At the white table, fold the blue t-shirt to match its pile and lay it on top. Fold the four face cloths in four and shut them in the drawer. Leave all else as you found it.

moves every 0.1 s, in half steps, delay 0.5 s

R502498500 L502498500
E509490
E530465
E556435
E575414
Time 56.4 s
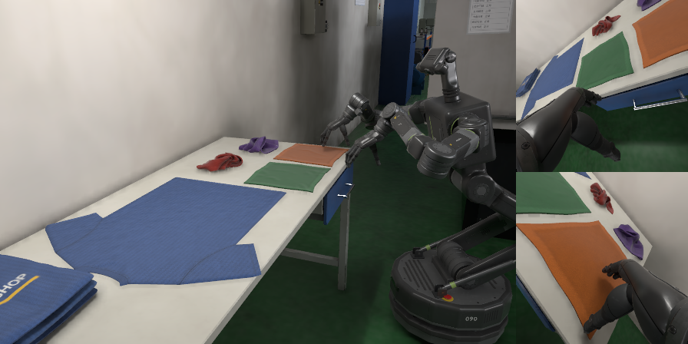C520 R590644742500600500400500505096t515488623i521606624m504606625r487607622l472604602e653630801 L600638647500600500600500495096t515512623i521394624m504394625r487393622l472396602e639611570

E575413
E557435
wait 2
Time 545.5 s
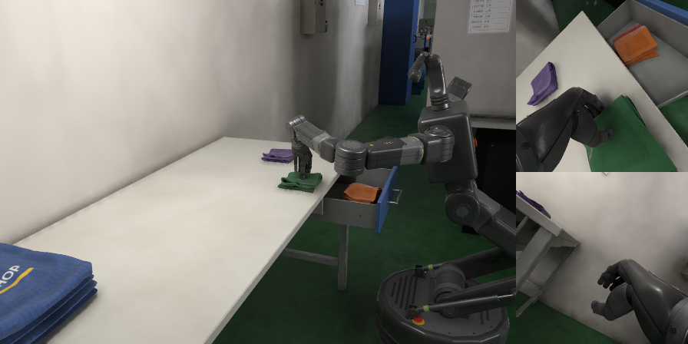C520 R654670782435571527436429529034t515522624i521572626m504572625r488571622l473574609e739587762 L543650648491597478465476410029t515477625i521434626m504432625r488432622l473430609e570608570

L498500490495500502500t500496499i499509499m500506499r500505500l500505500
L498502490495500502500i499504499m500507499r500505500l500505500
L498502490m500507499r500505500l500505500
L499500492496500502500i500501499r500505500l500505500
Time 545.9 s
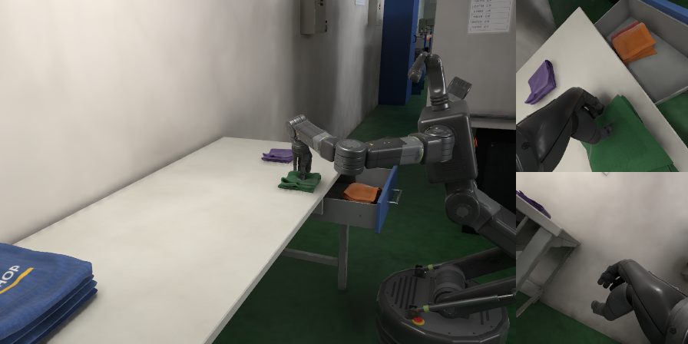C520 R654670782435571527436429529034t515522624i521572626m504572625r488571622l473574609e739587762 L542650647490596475465473410019t515472626i522439626m504437626r488438622l473436609e570607571

L498500490495500502500m500507499r500506500l500505500
Lm500507499r500506500l500505500
Lm500507499r500506500l500505500
L500500496t502486497i500506498m501504498r500503499l500503500
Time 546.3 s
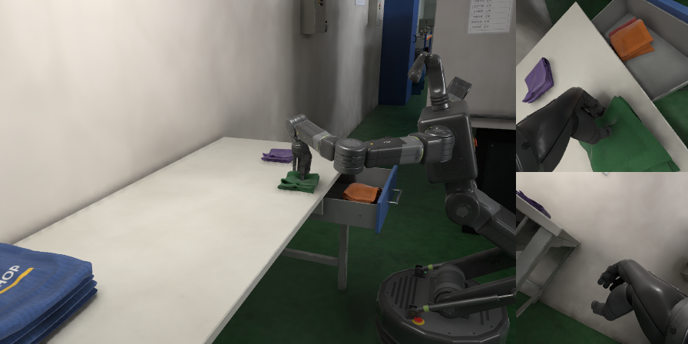C520 R654670782435571527436429529034t515522624i521572626m504572625r488571622l473574609e739587762 L542650645488595471465469412014t514473626i521444626m504443626r488444622l472443609e570606571

L500502496t503470490i499515494m501508495r500502499
Lt506456481i498522490m501511493
Lt507454477i498522489m501513493
L501502497
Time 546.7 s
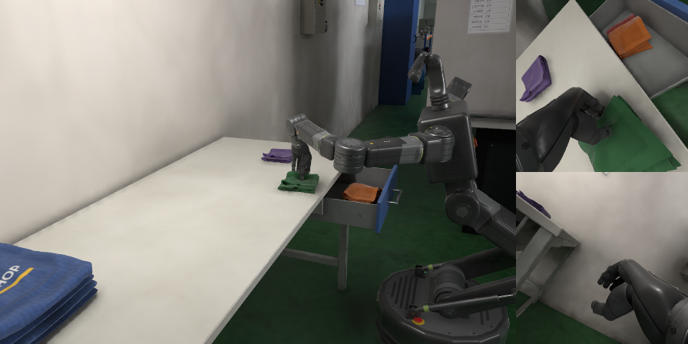C520 R654670782435571527436429529034t515522624i521572626m504572625r488571622l473574609e739587762 L541650644487594469465466413014t514474626i521443626m503447627r487451622l472450609e570606571

Lt508456477i498521490m503514493
Lt508456477i498522490
hold
Li498523489m500515493
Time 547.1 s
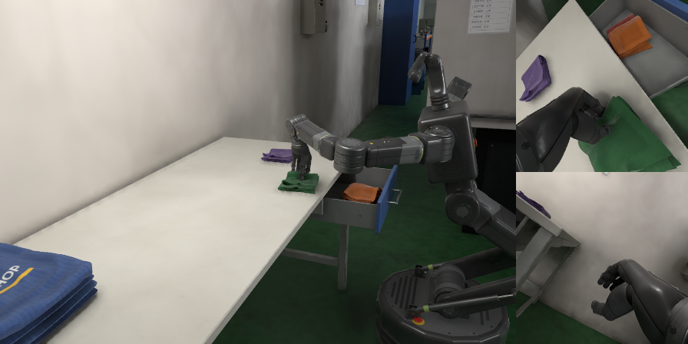C520 R654670782435571527436429529034t515522624i521572626m504572625r488571622l473574609e739587762 L541650644487594468465466413006t513468625i521448625m502448626r487452622l472451609e570606571

Lt506456477
hold
L501498497
L500492496
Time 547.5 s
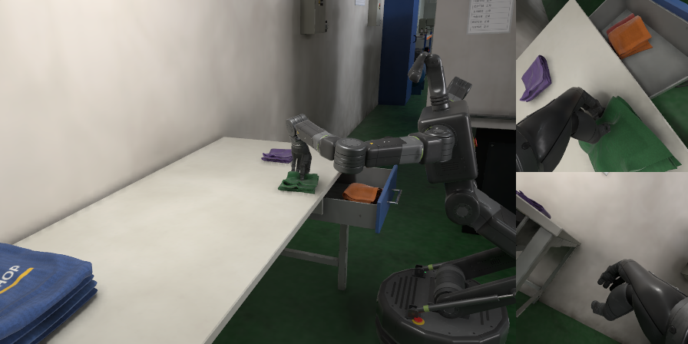C520 R654670782435571527436429529034t515522624i521572626m504572625r488571622l473574609e739587762 L541650644487594469466466412005t514468625i521447625m505447626r487452622l472451609e570606571

L499484492
L499472487502502499500
L499460487504502498500
L499456487t506456477
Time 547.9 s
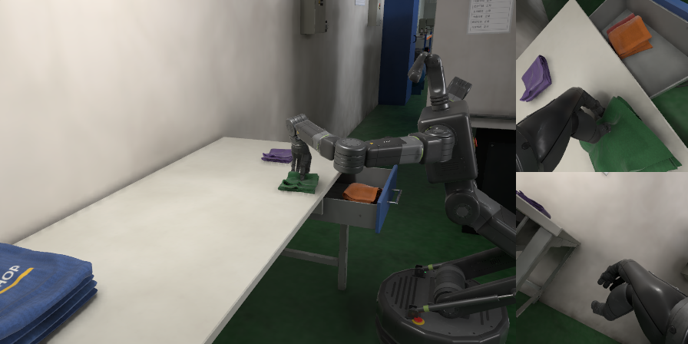C520 R654670782435571527436429529034t515522624i521572626m504572625r488571622l473574609e739587762 L541650644487594469466466412005t515468625i522448626m509448626r487452622l472451609e570606571

L498454490502502499500
L497456488502504499500
L498456490
L500464489501502497500t506456477i497524488
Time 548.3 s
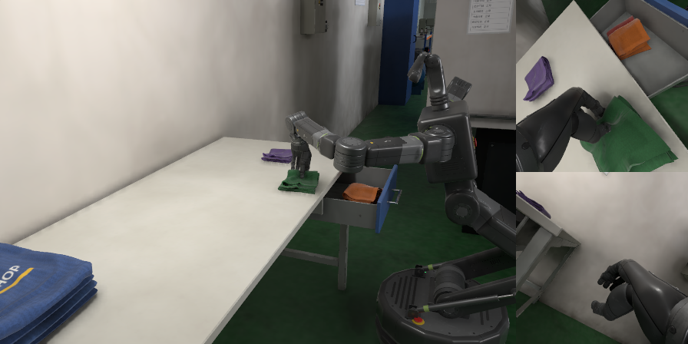C520 R654670782435571527436429529034t515522624i521572626m504572625r488571622l473574609e739587762 L541646643487594469465467413005t515468625i522448626m509447627r487452622l472451609e570605570

L499472494
L500484496
hold
hold
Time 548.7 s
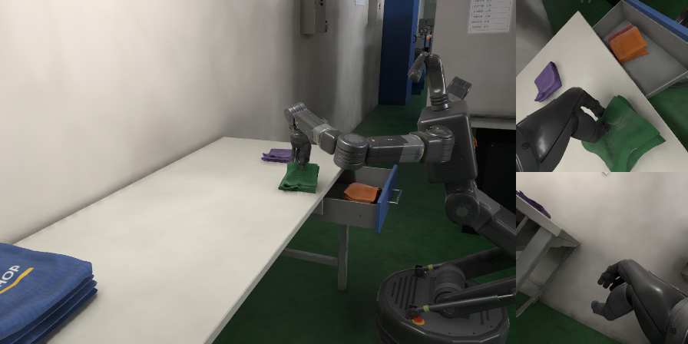C520 R654670782435571527436429529034t515522624i521572626m504572625r488571622l473574609e739587762 L540637641488595471463468413005t515467625i522447626m509447627r487452622l472451609e570602570

hold
hold
hold
L501500497
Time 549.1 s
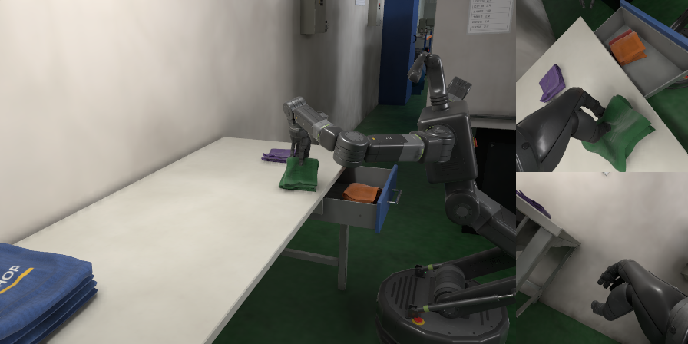C520 R654670782435571527436429529034t515522624i521572626m504572625r488571622l473574609e739587762 L540633640488595471462469413005t516467625i522447626m509447627r487452622l472451609e570600570

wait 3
L500484496
L501468493501502502500e502480499
L501446488
L504434485499502503500
L513430479498502501500
L522440470496502502500
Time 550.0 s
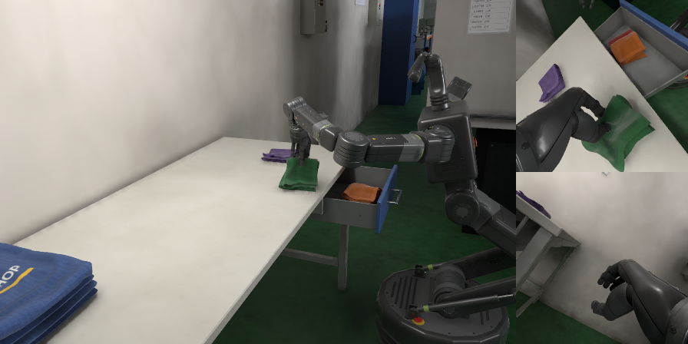C520 R654670782435571527436429529034t515522624i521572626m504572625r488571622l473574609e739587762 L540633640488595471462469413005t516467625i522447626m509447627r487452622l472451609e570600570

L536458462
L549476458496502502500
L561488455e521498449
L564492458496500502500e525496447
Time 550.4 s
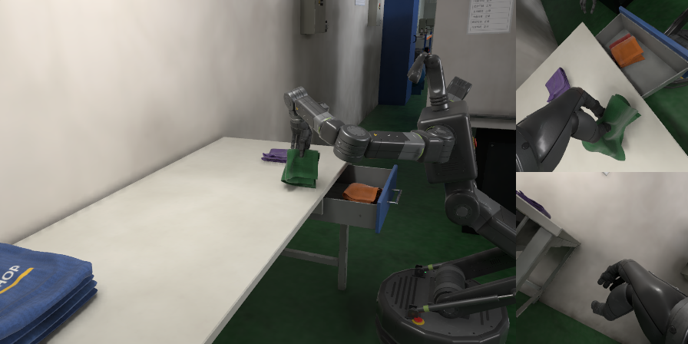C520 R654670782435571527436429529034t515522624i521572626m504572625r488571622l473574609e739587761 L540622638487595471461468413005t516467625i522447626m509447627r487452622l472451609e571595570

L563494461
L562498463
L564504462497500499500
L564508462
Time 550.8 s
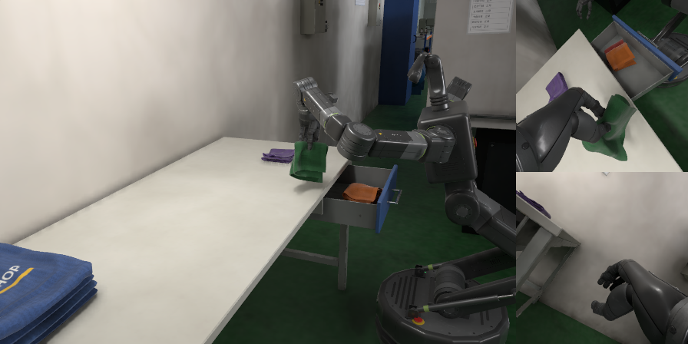C520 R654670782435571527436429529034t515522624i521572626m504572625r488571622l473574609e739587762 L548615630485594469461466415005t516467625i522447626m509447627r487452622l472451609e573593565

L563514465498500501500
L561520466498500501500
L560528467
L555536471496500500500
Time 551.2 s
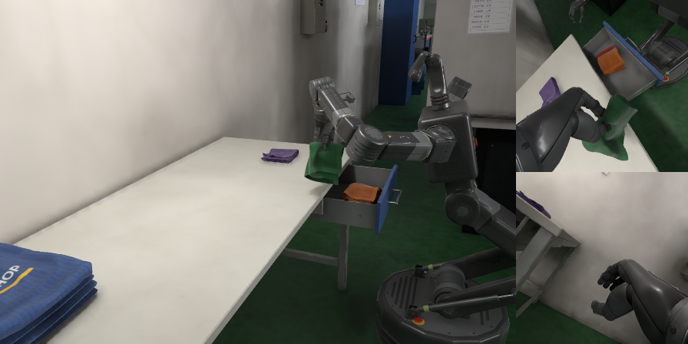C520 R654670781435571527436429529034t515522624i521572626m504572625r488571622l473574609e739587762 L563614621484593468461464415005t516467625i522447626m509447627r487452622l472451609e579593552

L542550481494500501500
L527560492493500503500e512512484
L516566502493498503500e506508493
L514568511491500504500m496516492e494510505
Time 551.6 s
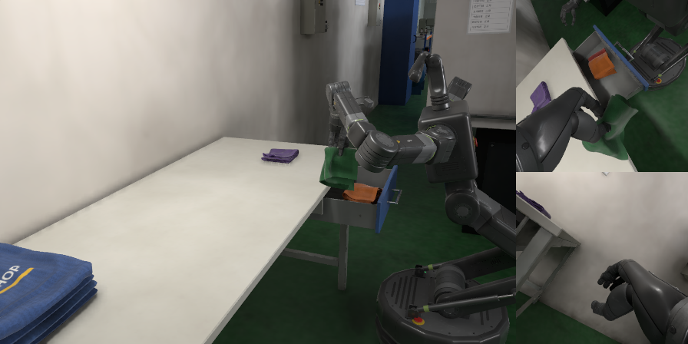C520 R654670781435571527436429529034t515522624i521572626m504572625r488571622l473574609e739587762 L574618615484593467461463416005t516467625i522447626m509447627r487452622l472451609e583595546

L518560529493500503500
L522550545495500502500t506455476
L525536555496500502500m500517491
L525528557
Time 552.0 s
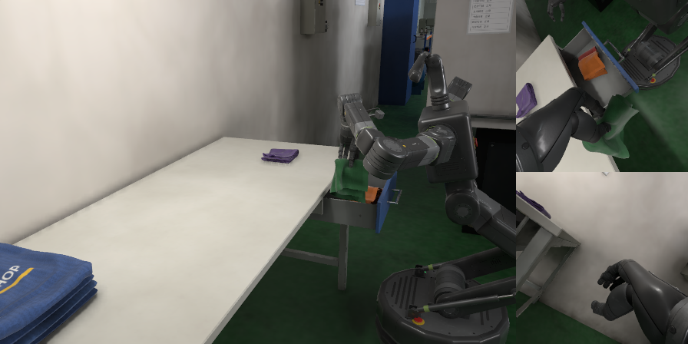C520 R654670781435571527436429529034t515522624i521572626m504572625r488571622l473574609e739587762 L581629612482591463462459417005t516467625i522448626m509447627r487452622l472451609e588599540

L522516549
L518508536
L511502519
hold
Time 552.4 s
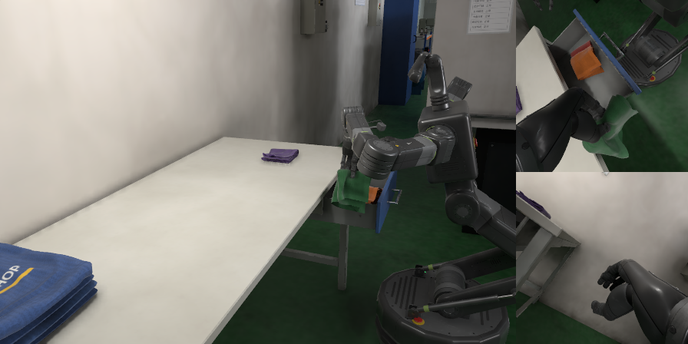C520 R654670781435571527436429529034t515522624i521572626m504572625r488571622l473574609e739587762 L586641620480588458463453420005t514467625i521447626m504447627r487453621l472451609e582600547

hold
hold
hold
hold
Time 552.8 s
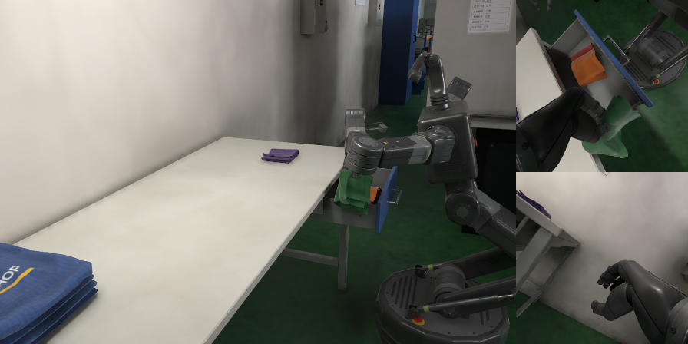C520 R654670782435571527436429529034t515522624i521572626m504572625r488571622l473574609e739587762 L589644628480588457463453420005t514467625i521447626m503448627r487453621l472451609e577601554

hold
L503506501
L505514506498500501500
L508526514496500502500
L509532520496498502500
L510536522496500502500
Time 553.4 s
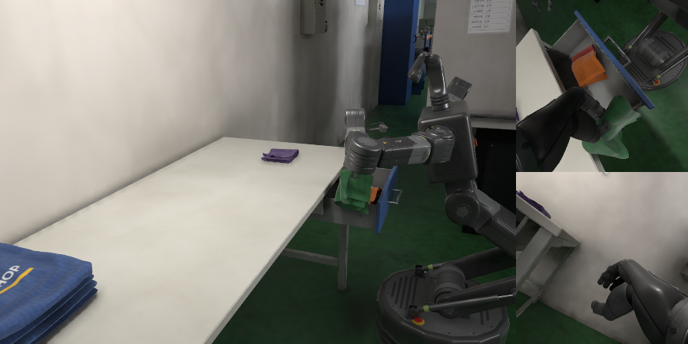C520 R654670782435571527436429529034t515522624i521572626m504572625r488571622l473574609e739587762 L590644629480588458463453420005t514467625i521447626m503448627r487453621l472451609e577601555

L509536520
L512536521498500501500
L512534521e489508529
L512534521i497525487
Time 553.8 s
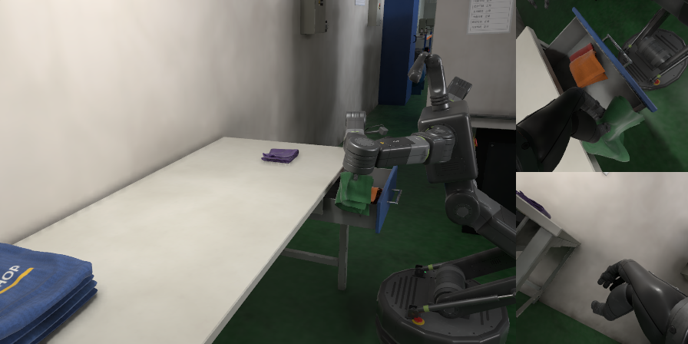C520 R654670781435571527436429529034t515522624i521572626m504572625r488571622l473574609e739587762 L591649631480587456464451420005t514467625i521447626m503448627r487453621l472451609e574602559

L510532522
L512532523
L513532525502500499500i497525488
L513532525504500498500
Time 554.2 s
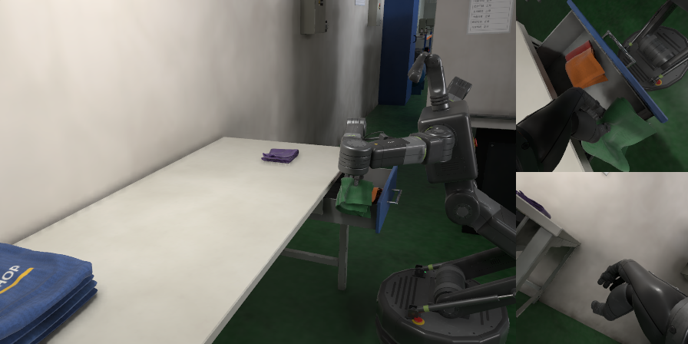C520 R654670782435571527436429529034t515522624i521572626m504572625r488571622l473574609e739587762 L593655635479587454464450421005t514467625i521447626m503448627r487453621l472451609e572605564

L511532524t507454476
L512532521504500500500
L512534523504500500500
L512534523505500498500m503517491
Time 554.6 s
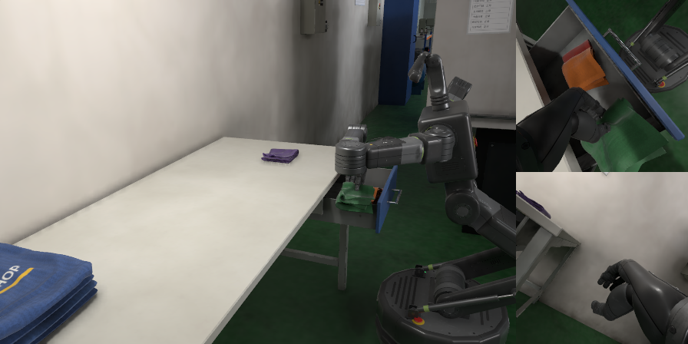C520 R654670782435571527436429529034t515522624i521572626m504572625r488571622l473574609e739587762 L595663641479587455464450421005t514467625i521448626m503448627r487453621l472451609e570608572

L510532522507500497500i497525487
L511532519509500496500
L511534519509500496500
L511534519511500495500
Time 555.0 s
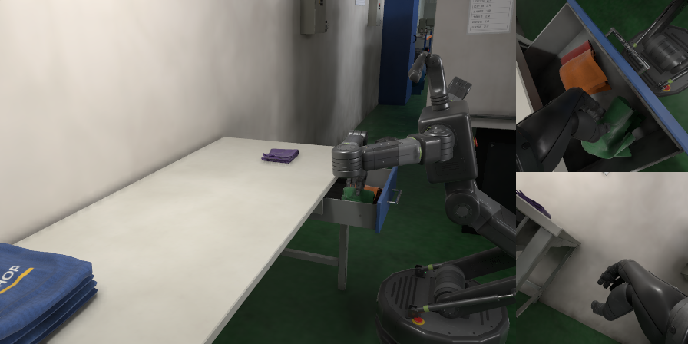C520 R654670782435571527436429529034t515522624i521572626m504572625r488571622l473574609e739587762 L597670646480588456464452420005t514468625i521448626m503448627r487453621l472451609e569612575

L508532518514500496500
L508528512512500497500
L505520506509500496500
L503510503
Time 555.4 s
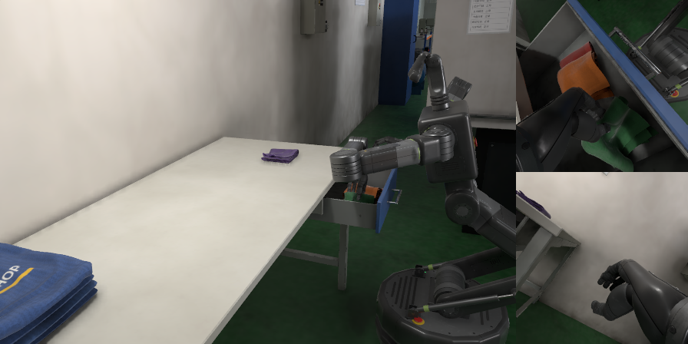C520 R654670782435571527436429529034t515522624i521572626m504572625r488571622l473574609e739587762 L600677651482590461462457418005t514468625i521448626m502448627r487453622l472451609e569617579

hold
hold
hold
L500498500504500498500t506458479i498522489m503514492r500499500l500498500
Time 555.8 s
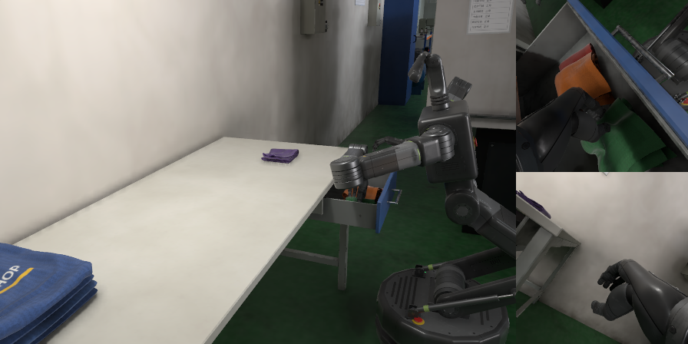C520 R654670782435571527436429529034t515522624i521572626m504572625r488571622l473574609e739587762 L601684655485593467461464415004t514467625i521448626m502448627r487452622l472451609e570623578

L500496500507500497500t503477491i499507496m502501496r500491501l499491501e501496488
L502496499509500496500t502501498i500489499m501486499r499479502l499480501
L503496501512500497500t501510500i500484499m502485499r500481500l500479500
L503498501509500496500t501513500i500485498m502486498r501487499l501487499
L501496502509500496500t501512500i500488499r501494499l501494499
L501496502509500496500t500504500i500497500m501497500
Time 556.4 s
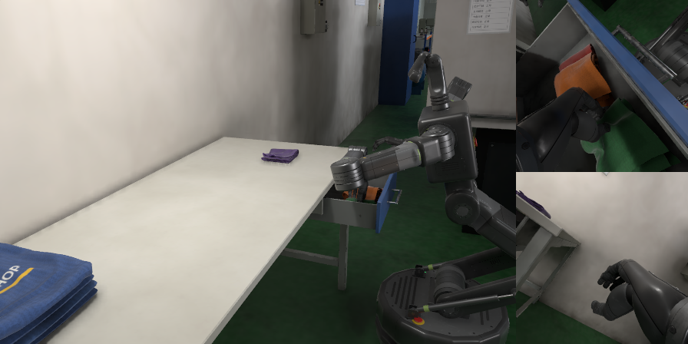C520 R654670782435571527436429529034t515522624i521572626m504572625r488571622l473574609e739587762 L602685655486594469461466414004t514467625i521447626m502448627r487452622l472451609e570624577

L503496501509500496500
L502496499509500496500t500498500i500503500
L500496500509500496500i500502500m500501500
L501496502509500496500t500499500
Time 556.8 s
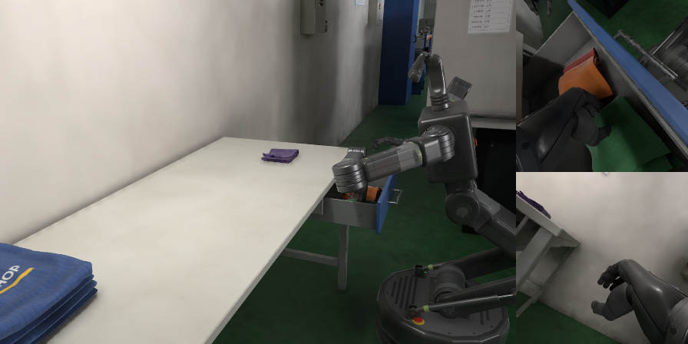C520 R654670781435571527436429529034t515522624i521572626m504572625r488571622l473574609e739587762 L602684656489596476460473412027t515474624i521432625m503432626r487432622l472430610e571624574

L503496501509500496500
L502482499509500496500
L502466499
L502444499505500498500
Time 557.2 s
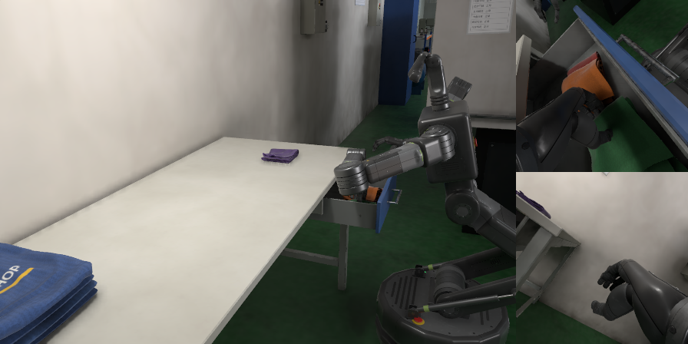C520 R654670782435571527436429529034t515522624i521572626m504572625r488571622l473574609e739587762 L602684657491598482459480411034t515478624i521429625m504429626r488429622l472428609e572625571

L501430497
L498422496
L499422498498498501500e490454507
L499422498496496502500
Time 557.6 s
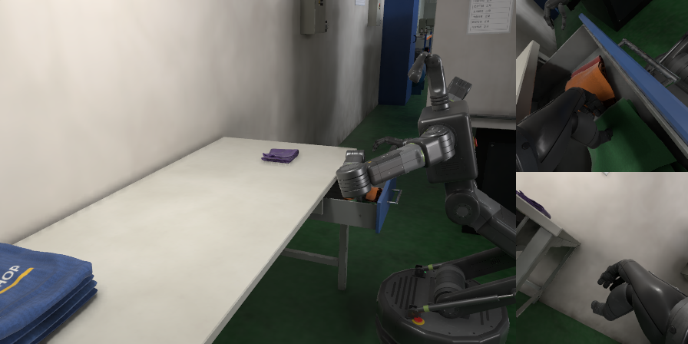C520 R654670782435571527436429529034t515522624i521572626m504572625r488571622l473574609e739587762 L603683657494599488459487410032t515477624i521430625m504430626r488429622l472428609e573625568

L497420499495496502500
L497420497495498502500
L495422498496496502500
L490422498496492502500
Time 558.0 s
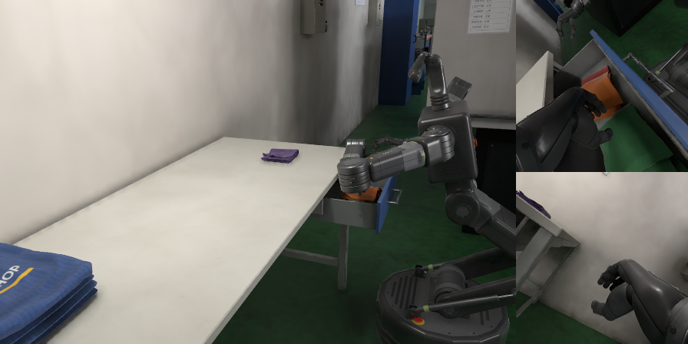C520 R654670782435571527436429529034t515522624i521572626m504572625r488571622l473574609e739587762 L603670658495599491459489410032t515477624i521430625m504430626r488429622l472428609e572620566

L484424498496490502500e499452507
L475426503498486501500
L468432506498484501500
L468446506497486499500
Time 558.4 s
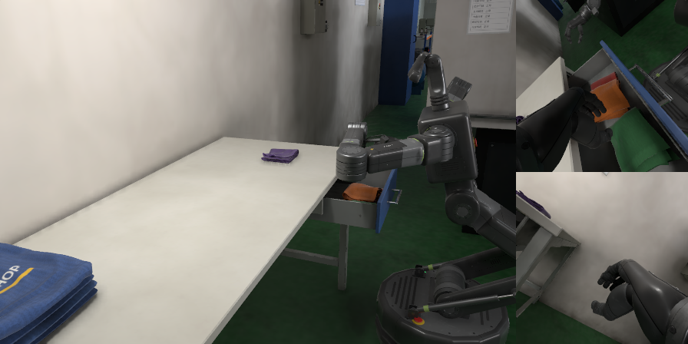C520 R654670782435571527436429529034t515522624i521572626m504572625r488571622l473574609e739587762 L602652657494599487461486409032t515477624i521430625m504430626r488429622l472428609e570608569

L475460502500488500500
L487478499
hold
hold
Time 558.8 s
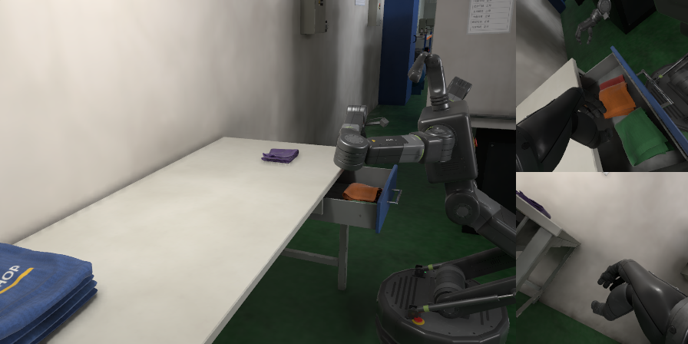C520 R654670782435571527436429529034t515522624i521572626m504572625r488571622l473574609e739587762 L599638658494599485467484407032t515477624i521430625m504430626r488429622l472428609e570601570

hold
B500500496
B501501486
B503501471
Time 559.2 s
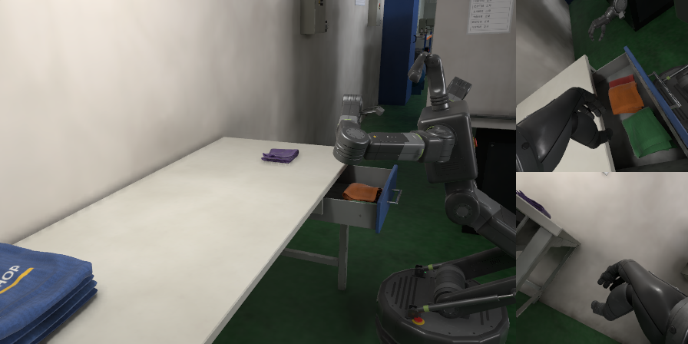C520 R654670782435571527436429529034t515522624i521572626m504572625r488571622l473574609e739587762 L594630659495599484475484404032t515477624i521430625m504430626r488429622l472428609e571597571

B505502455
B507502442
B507503433
B508503428
B508503424
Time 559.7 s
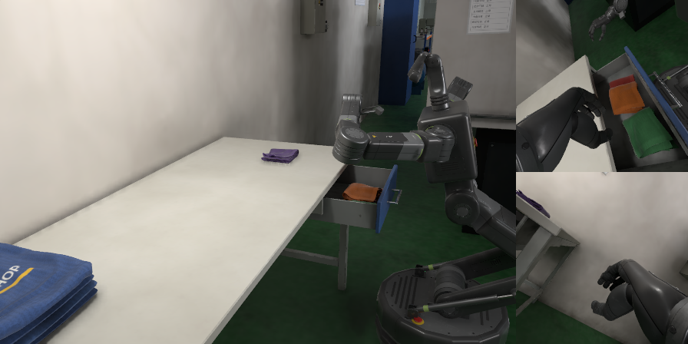C520 R656670782435571528436429530034t515522624i521572626m504572625r488571622l473574609e741587761 L594630660495599484474483405032t515477624i521430625m504430626r488429622l472428609e569597572

B508503426
B507503431
B506503439
L500498497500500500500 B505502451
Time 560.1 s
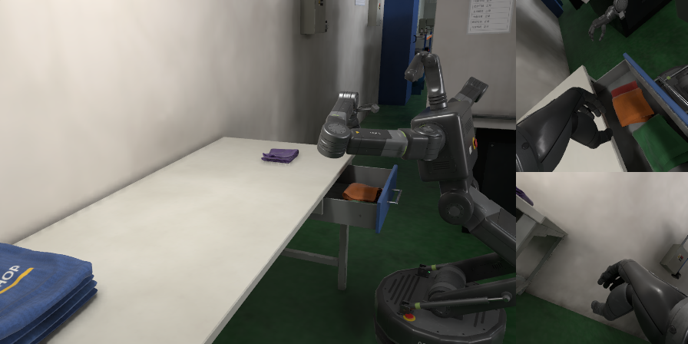C520 R680670786441571539442429541034t515522624i521572626m504572625r488571622l473574609e762587748 L596630677492599485457483411032t515477624i521430625m504430626r488429622l472428609e555597599

B504501466
B502500480
hold
hold
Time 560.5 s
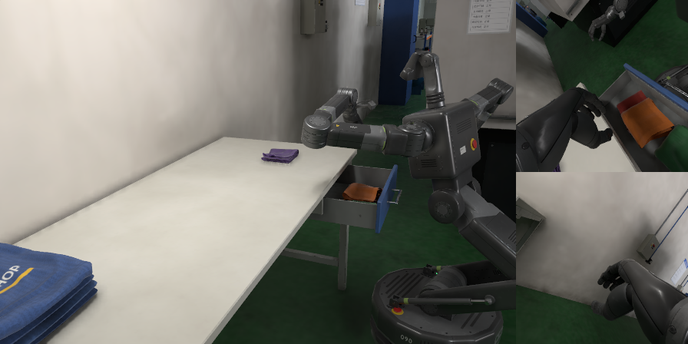C520 R704670786450571550451429551034t515522624i521572626m504572625r488571622l473574609e776587735 L602630694490599487441483421032t515477624i521430625m504430626r488429622l472428609e548597621

hold
hold
hold
L482498504500498500500t500503500i500497500m500497500r500497500l500496500
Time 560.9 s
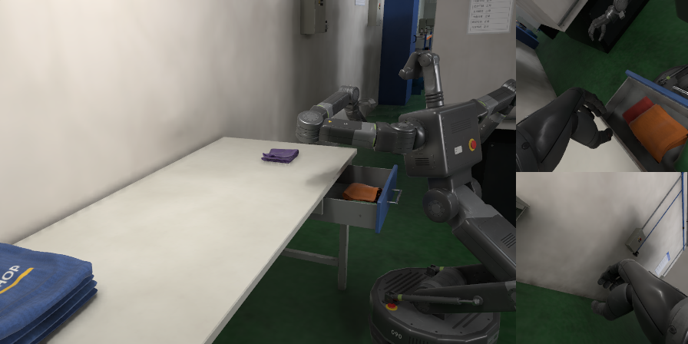C520 R719670783455571555457429556034t515522624i521572626m504572625r488571622l473574609e785587725 L608630704488599488433483428032t515477624i521430625m504430626r488429622l472428609e546597638

L463498512500496500500t500506500i500494500m500494500r500494500l500493500
L439498521500494500500
L421498527500492500500
L413498531499490502500
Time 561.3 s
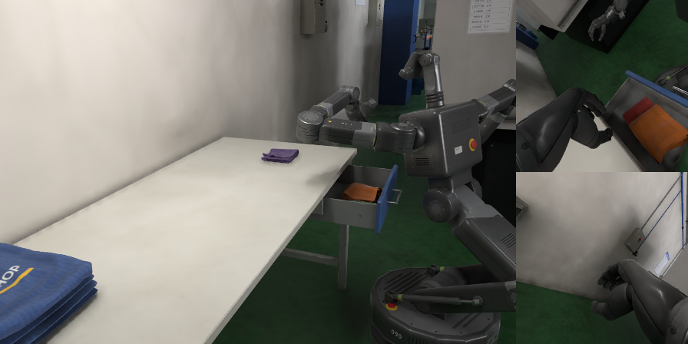C520 R719670783455571555457429556034t515522624i521572626m504572625r488571622l473574609e785587725 L608630704488599488433483428032t515477624i521430625m504430626r488429622l472428609e546597637

L413500531499488502500
L414500532499488502500e500500497
L413500531500488500500e500498500
L413498531500488500500
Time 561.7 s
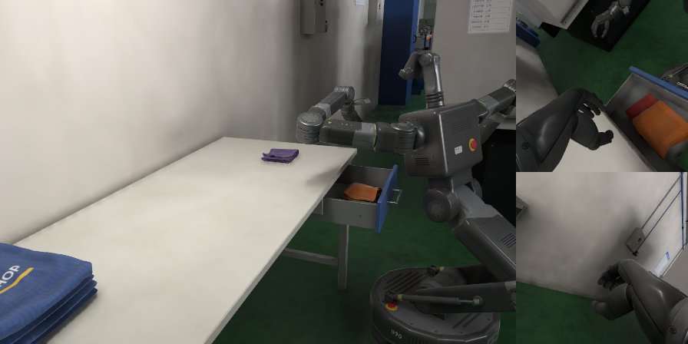C520 R719670783455571555457429556034t515522624i521572626m504572625r488571622l473574609e785587725 L601630706489599487435483426042t515481624i521425625m504425626r488424622l472422609e545599635

L413500531499488502500
L413498534500488503500
L413500534500488503500
L416502534499488502500
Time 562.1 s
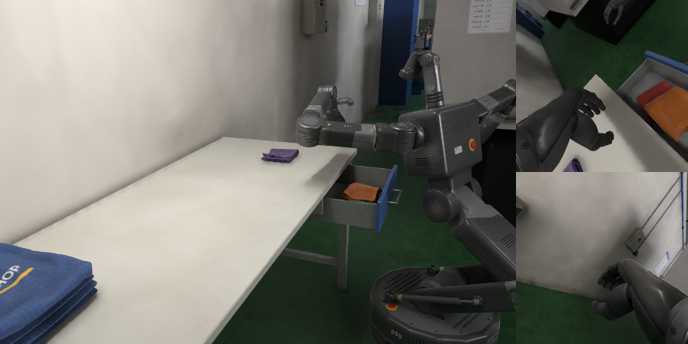C520 R719670783455571555457429556034t515522624i521572626m504572625r488571622l473574609e785587725 L583630713489598485441482421044t515483624i521424625m504424626r488423622l472421609e545600634

L416504534499486502500e508494532
L418508535499486502500e510492536
L415512535500486503500e512496540
L418518535500486503500e514502544
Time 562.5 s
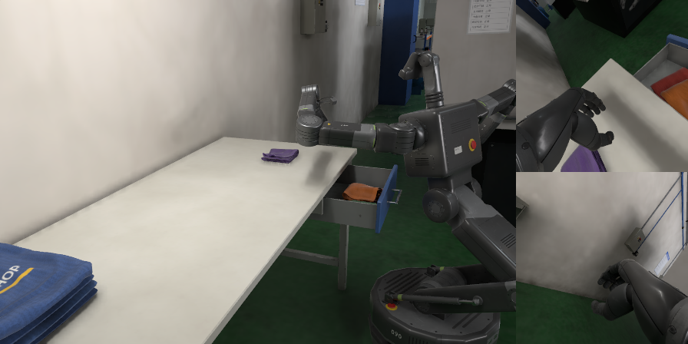C520 R719670783455571555457429556034t515522624i521572626m504572625r488571622l473574609e785587725 L565630720491598484448481417044t515483624i521424625m504424626r488423622l472421609e545600636

L420520532500486503500e517500551
L435518526500488500500
L453512519500490500500
L475506509
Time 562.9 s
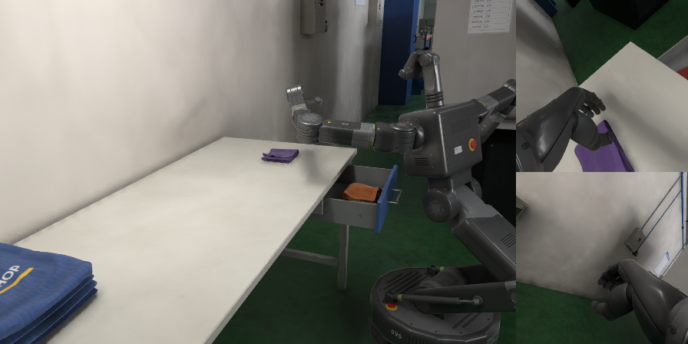C520 R719670783455571555457429556034t515522624i521572626m504572625r488571622l473574609e785587725 L546632729492598481457480412044t515483624i521424625m504424626r488423622l472421609e548600645

hold
hold
hold
hold
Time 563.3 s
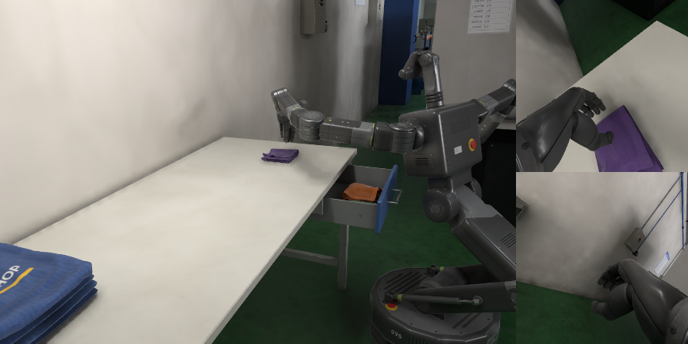C520 R719670783455571555457429556034t515522624i521572626m504572625r488571622l473574609e785587725 L532636734493598480465479409044t515483624i521424625m504424626r488423622l472421609e550600653

L500506497502498501500
L500514497
L500524497500498500500
L500530497500498500500
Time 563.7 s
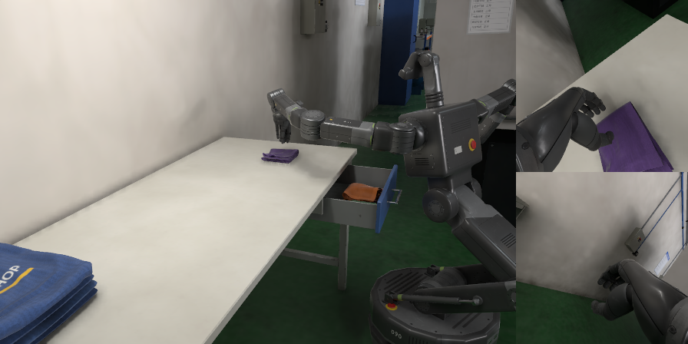C520 R719670783455571555457429556034t515522624i521572626m504572625r488571622l473574609e785587725 L529637736493598480467479408044t515483624i521424625m504424626r488423622l472421609e551600655

L500536497
L500534497
L501528498
L501518498
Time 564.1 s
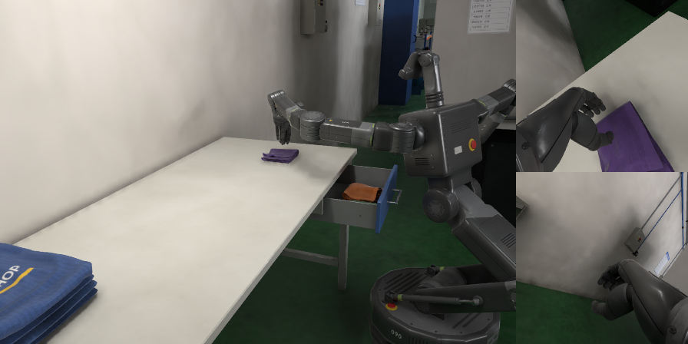C520 R719670783455571555457429556034t515522624i521572626m504572625r488571622l473574609e785587725 L529639736493598481468479408044t515483624i521424625m504424626r488423622l472421609e551601654

L500508497
hold
hold
hold
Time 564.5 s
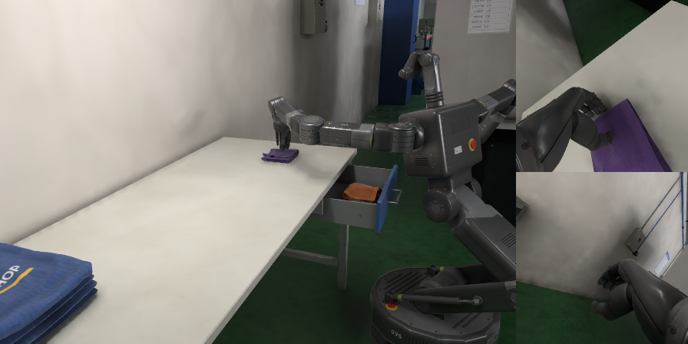C520 R719670783455571555457429556034t515522624i521572626m504572625r488571622l473574609e785587725 L529647736493598480469479407044t515483624i521424625m504424626r488423622l472421609e550605653

L500502497
L500506497
L500506497
L498504496
L498504496
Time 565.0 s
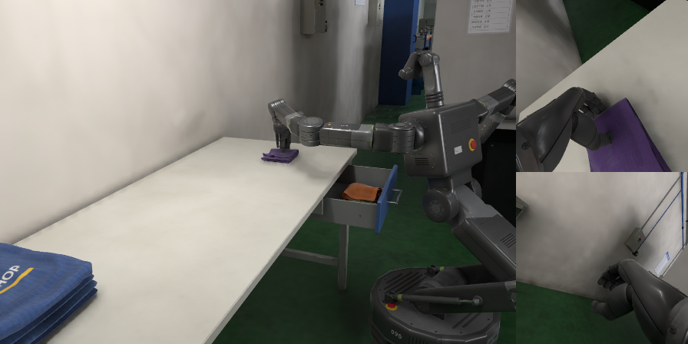C520 R719670783455571555457429556034t515522624i521572626m504572625r488571622l473574609e785587725 L529648736493598480469479407044t515483624i521424625m504424626r488423622l472421609e550606653

L498504496
L500504497
hold
hold
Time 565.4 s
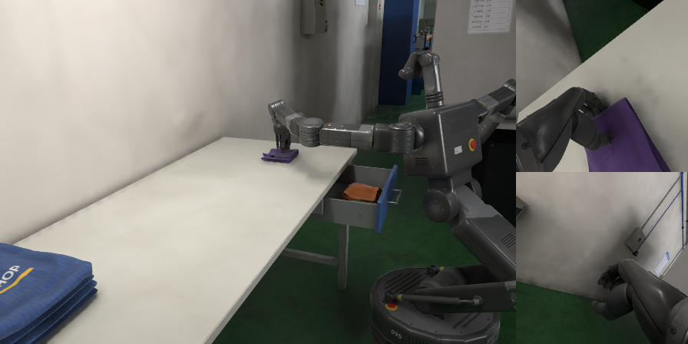C520 R719670783455571555457429556034t515522624i521572626m504572625r488571622l473574609e785587725 L529649736493598480469479407044t515483624i521424625m504424626r488423622l472421609e550607653

L499504494t499501501
hold
Li500499501
Lt499500500
hold
Li501499500
